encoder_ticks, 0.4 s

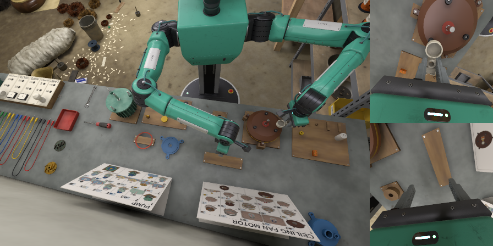R joints 101 8 -103 76 -76 82 -3, 632 46 934, 0 0 -100, 93 -36 0, 80. L joints 111 65 -107 113 -83 88 -41, 523 355 956, 1 1 -100, -100 -4 -1, 21. Torso joints 558. Base. Camera 864 -38 1810, -38 -11 -92, -2 99 -12
3201,2136,879,2916,1178,2977,2019,80,3307,2790,826,3332,1108,3046,1577,21,558,0,0,2048

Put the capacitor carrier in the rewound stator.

3201,2136,878,2916,1177,2976,2020,80,3302,2721,840,3409,1125,3026,1564,0,558,0,0,2048
